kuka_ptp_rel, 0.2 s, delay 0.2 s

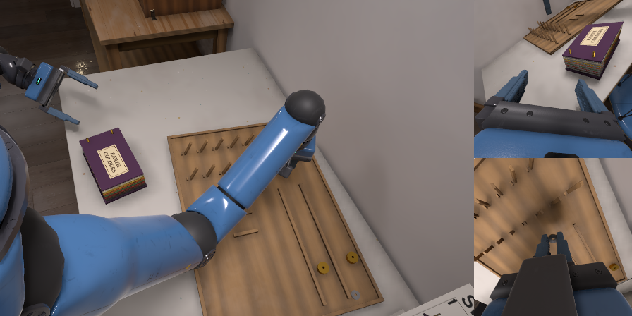R joints 14 28 89 2 -110 -34, 595 -340 86, 12 0 -99, 35 -94 4, 18. L joints 26 7 94 70 -103 64, 495 191 82, 26 -89 -37, -87 -4 -49, 94. Torso joints 656. Base. Camera 92 -386 758, 56 19 -81, 46 -88 11

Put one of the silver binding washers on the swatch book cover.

R: PTP_REL {A1 -4.80, A2 2.45, A3 -4.05, A4 0.05, A5 1.12, A6 0.35}
R: GRIP(0.0)
L: PTP_REL {A1 -0.01, A2 -0.02, A3 0.05, A4 0.00, A5 0.00, A6 0.02}
